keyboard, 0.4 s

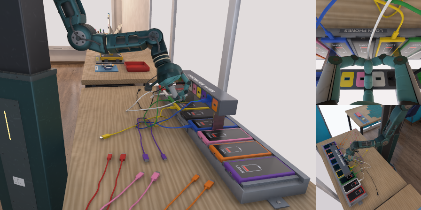R 115 299 869, 59 80 15, 18 -31 94, 8, tips 0 -14 136, 13 8 137, 7 -4 127. Base. Camera 412, 2 36 93, 100 -4 0

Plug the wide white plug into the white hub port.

> d3 f5 w1 i1 l4 x8 thumb 0 -8 8 index 9 5 13 middle -3 2 3
